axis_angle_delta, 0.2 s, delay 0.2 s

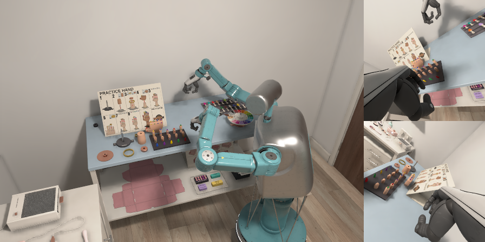R 643 -349 210, 0 0 -100, 94 34 0, 7, tips 18 31 106, 18 63 108, 6 44 74. L 522 2 166, 0 0 -100, -87 49 0, 7, tips 18 -31 106, 18 -63 108, 6 -44 74. Base. Camera 256 1340 1221, 21 -79 -58, -97 -25 -2

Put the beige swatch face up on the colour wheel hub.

right position: -4.1 -5.8 -2.6; rotation: -0.06 -0.05 1.00 0.9; gripper: 0.7; thumb: 0.0 0.1 -0.1; index: -0.1 0.1 -0.1; middle: 0.0 0.0 0.0
left position: 0.0 0.0 0.0; gripper: 0.7; thumb: 0.0 0.0 0.1; index: 0.0 0.0 0.0; middle: 0.0 0.0 0.0
base: 0.0 0.0 0.0
